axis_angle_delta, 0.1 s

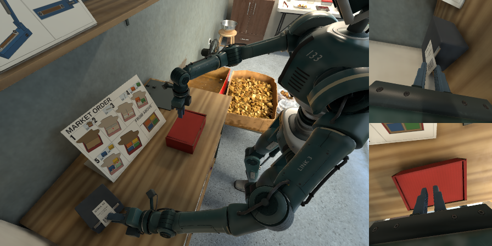R 533 30 144, 0 -1 -100, -14 -99 1, 14. L 660 512 81, 95 6 -30, -30 -4 -95, 18. Base. Camera 380 626 752, 15 -66 -74, -98 -22 -1

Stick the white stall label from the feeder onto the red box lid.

right position: 0.0 0.0 0.0; rotation: 0.18 -0.10 0.98 0.1
left position: 0.0 0.0 0.0; gripper: 1.5
base: 0.0 0.0 0.0
